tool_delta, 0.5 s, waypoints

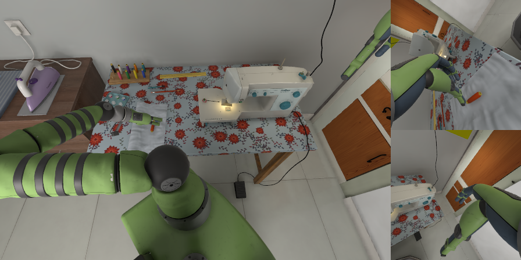R 368 261 339, 0 100 0, 79 0 62, 118, tips 15 -28 141, 23 110 144, 6 110 144. L -228 762 515, 8 88 46, -100 6 6, 49, tips 15 -10 146, 23 -73 144, 6 -73 144. Camera 860, 0 85 53, 100 0 0

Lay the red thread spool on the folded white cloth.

R500500500500500500500 L488486438500500500501t500501499i500500500m500500500
